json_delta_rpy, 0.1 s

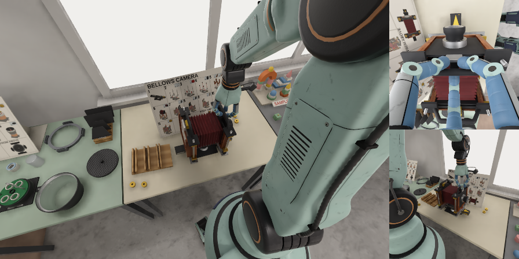R 358 -129 267, 2 -5 -100, -72 69 -5, 16, tips 0 -16 147, 13 7 147, -14 8 147. Base. Camera 33 177 771, 50 -26 -83, -46 -89 0

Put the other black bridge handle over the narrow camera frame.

{"arm": {"grip": 0.23, "middle": {"middle_x": -1.3, "middle_y": 0.0, "middle_z": 0.2}}}
